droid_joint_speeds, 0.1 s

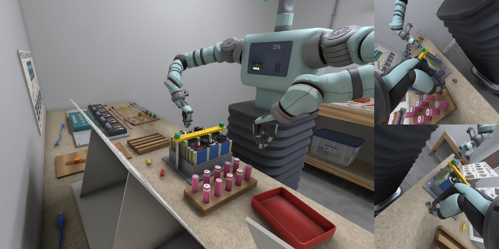R joints 45 69 -65 115 112 -54 -35, 350 -186 83, 0 0 -100, 0 100 0, 1, tips 12 30 104, 13 51 105, 5 38 52. L joints 55 78 -75 127 110 -46 -30, 316 181 124, 0 0 -100, -1 100 0, 1, tips 13 -30 104, 13 -50 105, 5 -38 53. Torso joints 352. Base. Camera 822 482 378, -54 -77 -34, -82 57 2

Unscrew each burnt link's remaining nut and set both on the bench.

[-0.27, -0.28, -0.07, -0.37, -0.20, 0.17, -0.34, 0.99, 0.000, 0.000, 0.000, 0.000, 0.000, 0.000, 0.000, 0.000, 0.000, -0.44, -0.39, -0.14, -0.45, -0.42, 0.26, -0.35, 1.00, 0.000, 0.000, 0.000, 0.000, 0.007, -0.011, 0.000, 0.000, 0.000, 0.000, 0.000, 0.000, 0.00]
